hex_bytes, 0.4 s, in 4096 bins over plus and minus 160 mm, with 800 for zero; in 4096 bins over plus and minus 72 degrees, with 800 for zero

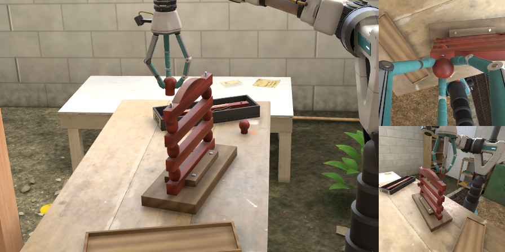R -74 524 1555, 0 100 0, 82 0 57, 30, tips 0 -19 198, 19 12 199, -19 12 199. Base. Camera 1612, -1 39 92, 100 4 0

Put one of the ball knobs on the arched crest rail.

7F281D8C47FE7FD747C498007F280E7F38007FF800800800800800800
